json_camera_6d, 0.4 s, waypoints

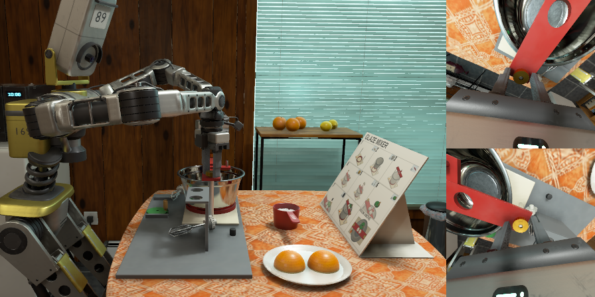R -35 68 1213, -1 98 19, 59 16 -79, 42. L -41 18 1483, -1 98 19, -95 4 -30, 42. Base. Camera 1227, 1 -98 -19
{"right": {"position": [-0.035, 0.068, 1.213], "rotation": [0.807, -0.099, 0.582, 0.591, 0.159, -0.791], "gripper": 0.042}, "left": {"position": [-0.041, 0.018, 1.483], "rotation": [0.304, 0.185, -0.935, -0.953, 0.044, -0.301], "gripper": 0.042}, "base": [0.000, 0.000, 0.000]}

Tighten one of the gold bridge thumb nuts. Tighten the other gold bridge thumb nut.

{"right": {"position": [-0.035, 0.068, 1.214], "rotation": [0.809, -0.098, 0.579, 0.587, 0.160, -0.794], "gripper": 0.002}, "left": {"position": [-0.041, 0.018, 1.482], "rotation": [0.299, 0.187, -0.936, -0.954, 0.043, -0.296], "gripper": 0.002}, "base": [0.000, 0.000, 0.000]}
